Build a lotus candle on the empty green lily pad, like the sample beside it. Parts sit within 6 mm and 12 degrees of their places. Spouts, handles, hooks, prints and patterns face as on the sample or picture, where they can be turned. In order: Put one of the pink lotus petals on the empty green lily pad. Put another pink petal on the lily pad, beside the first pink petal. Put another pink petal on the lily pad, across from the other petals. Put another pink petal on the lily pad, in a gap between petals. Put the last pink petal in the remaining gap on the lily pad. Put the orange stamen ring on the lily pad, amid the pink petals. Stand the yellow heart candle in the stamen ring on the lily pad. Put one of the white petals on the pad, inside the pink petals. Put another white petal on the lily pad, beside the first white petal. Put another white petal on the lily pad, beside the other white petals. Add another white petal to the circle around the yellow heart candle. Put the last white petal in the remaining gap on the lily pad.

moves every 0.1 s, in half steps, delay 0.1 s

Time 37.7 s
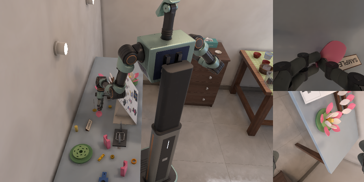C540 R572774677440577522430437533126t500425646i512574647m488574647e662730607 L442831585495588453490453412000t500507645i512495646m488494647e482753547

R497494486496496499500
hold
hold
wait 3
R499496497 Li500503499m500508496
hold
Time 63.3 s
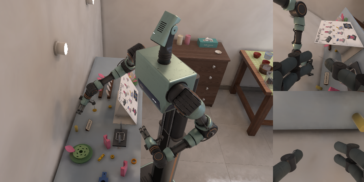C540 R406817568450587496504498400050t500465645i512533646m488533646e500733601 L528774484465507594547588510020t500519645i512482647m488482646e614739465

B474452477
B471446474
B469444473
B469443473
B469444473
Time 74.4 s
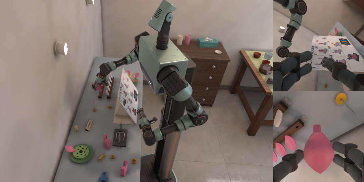C540 R435799613466591523441499419045t500468645i512530646m488530647e522731643 L525774518483508598548588501020t500519645i512482647m488482646e606739485

B528562500
B529565500
B528562500
B527561500
B525558500
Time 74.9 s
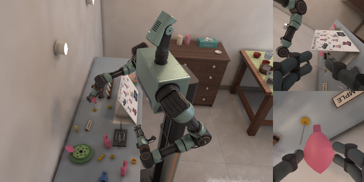C540 R431798576466591523441499419045t500468645i512530646m488530647e518731606 L522774480483508598548588501020t500519645i512482647m488482646e602739449

B524554500
B521547500
B518540500
B515533500
B512526500
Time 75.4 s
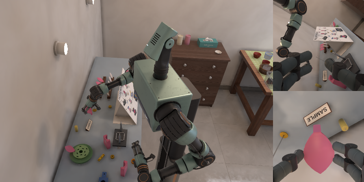C540 R429798546466591524441499419045t500468645i512530646m488530647e515731576 L519774451483508598548588501020t500519645i512482647m488482646e599739419

B508518500
B504510500
hold
hold
hold
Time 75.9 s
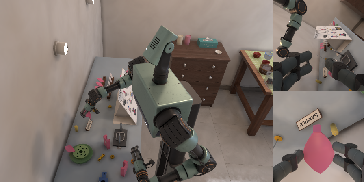C540 R428798539466591523441499419045t500468645i512530646m488530647e514731567 L518774444483508598548588501020t500519645i512482647m488482646e598739409

hold
hold
hold
hold
hold
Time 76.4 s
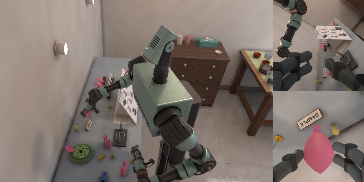C540 R428798540466591523441499419045t500468645i512530646m488530647e514731567 L518774445483508598548588501020t500519645i512482647m488482646e598739410

hold
R497504491501506503500
R490510475501514503500
R483518453502522504500
R478524435504528505500
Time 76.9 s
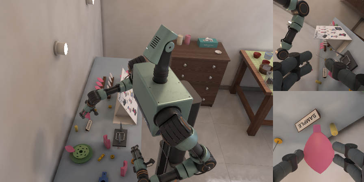C540 R426800537467591526436498423045t500468645i512530646m488530647e515736561 L518774445483508598548588501020t500519645i512482647m488482646e598739409

R473530420506536506500
R470534411508542505500
R469536405509544504500
R469538401511544505500
R471538405514540504500
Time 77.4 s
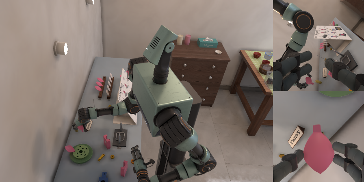C540 R418810515476587542413499451045t500468645i512530646m488530647e510754519 L518774445483508598548588501020t500519645i512482647m488482646e598739409

R479536422512532503500
R486536445508524503500
R495542475503512502500
R502544497
R505536503
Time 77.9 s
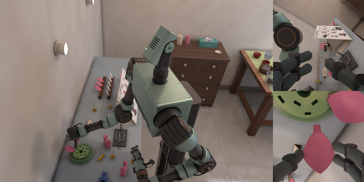C540 R414821500485583554404500472045t500468645i512530646m488530647e495751496 L518774444483508598548588501020t500519645i512482647m488482646e598739409

R502522504
R499512502
R500506500
hold
hold
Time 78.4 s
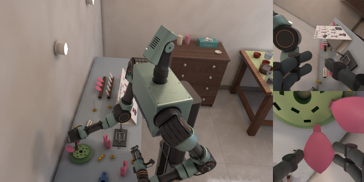C540 R414826500484583553404500472045t500468645i512530646m488530647e493751496 L518774445483508598548588501020t500519645i512482647m488482646e598739409

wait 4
R503498502
hold
hold
hold
R503498502
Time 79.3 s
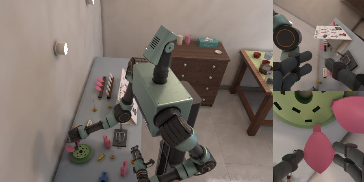C540 R414826500484583553404500471045t500468645i512530646m488530647e494751496 L518774445483508598548588501020t500519645i512482647m488482646e598739409

R506498502501500503500
R509498504
R511498502501502503500
R511500502
R511500502
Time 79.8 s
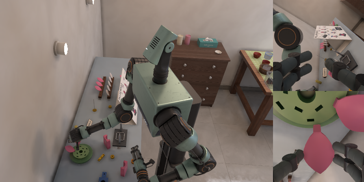C540 R416826501483583554404499472045t500468645i512530646m488530647e496752496 L518774445483508598548588501020t500519645i512482647m488482646e598739409

R508498503501500503500
R508498503
R511498502i500498500
R511500502501500503500
R506502502
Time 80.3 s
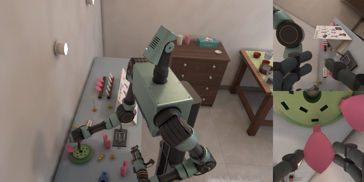C540 R418826501482582554404497472045t500468645i512531646m488530647e499752497 L518774445483508598548588501020t500519645i512482647m488482646e598739409

R502504501
hold
hold
hold
hold
R503502502497500498500
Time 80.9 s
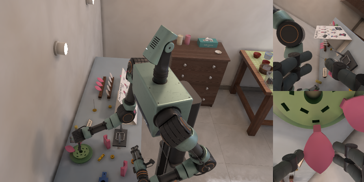C540 R418826502481582554404496472045t500468645i512531646m488530647e499753497 L518774445483508598548588501020t500519645i512482647m488482646e598739409

R503504502
R502508501498498499500
R502510501
R502510501
R502508501
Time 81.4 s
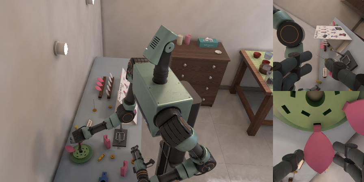C540 R419829502482583553404497471045t500468645i512531646m488530647e499753497 L518774445483508598548588501020t500519645i512482647m488482646e598739409

R502508501
R502510501
R500510500
R502508501
hold
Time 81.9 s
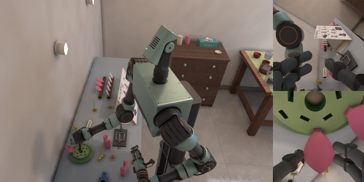C540 R418832502482583553404497471045t500468645i512531646m488530647e497752497 L518774445483508598548588501020t500519645i512482647m488482646e598739409

R502500501
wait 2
Rt500503500m500497499
Rt500501500i500499500m500499500
Rt500499500i500501500m500501500
Rt500498500i500503500m500502500
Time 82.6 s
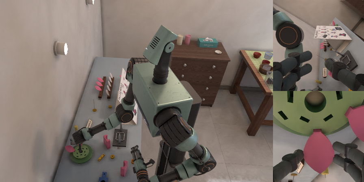C540 R418832502482583553404497471046t500468645i512531646m488531646e497752497 L518774445483508598548588501020t500519645i512482647m488482646e598739409

Rm500502500
hold
Rm500501500
Rm500501500
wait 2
R502486497
R505472492
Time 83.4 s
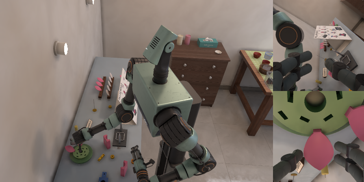C540 R418832502482583553404497471050t500466645i512533646m488533647e497752497 L518774445483508598548588501020t500519645i512482647m488482646e598739409

R508464491
R510462499497496501500
R515456522494486501500
R522448550493474500500
R526438577492460502500
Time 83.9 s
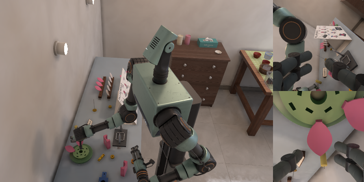C540 R420823502479584550406496467050t500466645i512533646m488533647e505754499 L518774444483508598548588501020t500519645i512482647m488482646e598739409

R525434590492452502500
R522438591493448503500
R517446588493448503500
R513456578496454499500
R509464566498462499500
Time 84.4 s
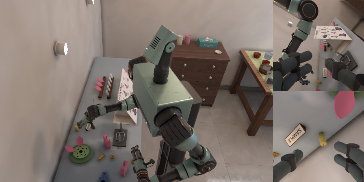C540 R426807524460586531428491431050t500466645i512533646m488533647e523751535 L518774445483508598548588501020t500519645i512482647m488482646e598739409

R508472550500470500500
R506482530501480498500
R504490512501490498500
hold
hold
